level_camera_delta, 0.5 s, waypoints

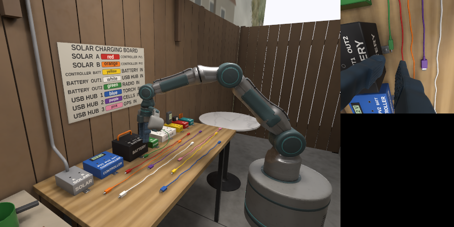R -126 398 924, -8 100 0, 54 4 -84, 22. Base. Camera 513, 0 27 96, 100 0 0

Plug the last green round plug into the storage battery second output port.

R515520499496556503500 B500500500
